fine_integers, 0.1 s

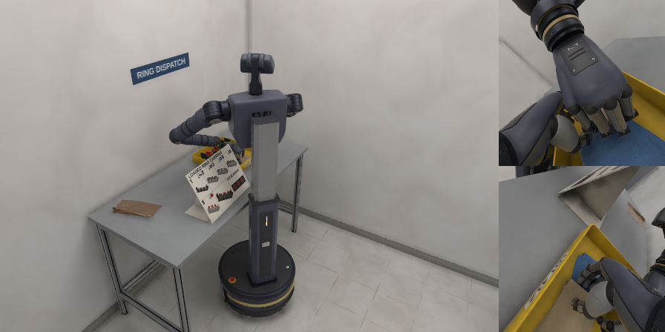R 406 -9 46, 26 -10 -96, -62 74 -24, 28, tips 15 25 124, 21 69 125, 4 69 125, -13 68 122, -28 71 109. L 460 38 47, 12 -21 -97, -63 74 -24, 28, tips 15 -25 124, 21 -68 125, 4 -68 125, -12 -69 122, -27 -71 109. Base. Camera -1640 539 1246, 82 -24 -51, -29 -96 0
40604,-934,4642,-10198,27336,-2702,2828,1493,2535,12426,2139,6859,12534,407,6865,12546,-1260,6832,12201,-2766,7074,10898,45963,3764,4699,-10525,28877,-3714,2833,1527,-2500,12388,2066,-6820,12508,371,-6847,12509,-1248,-6889,12192,-2750,-7090,10892,0,0,0

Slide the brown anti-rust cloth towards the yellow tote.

40224,-498,6128,-10203,27346,-2698,2805,1532,2449,12467,2152,6910,12565,418,6868,12557,-1265,6851,12206,-2758,7081,10895,45680,4170,6285,-10519,28888,-3716,2864,1532,-2507,12390,2106,-6891,12471,374,-6841,12504,-1245,-6896,12189,-2742,-7098,10889,0,0,-5
